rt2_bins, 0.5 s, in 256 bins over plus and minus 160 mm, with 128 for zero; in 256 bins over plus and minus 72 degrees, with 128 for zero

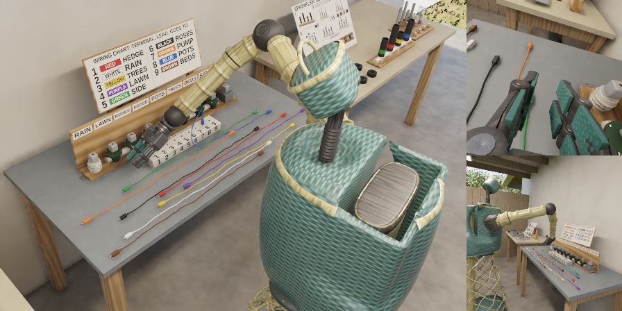R 802 -6 118, 19 84 -51, 98 -22 0, 28. Base. Camera -266 944 1355, 41 -64 -65, -82 -58 5

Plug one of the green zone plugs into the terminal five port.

0 124 163 85 147 124 115 191 128 128 128
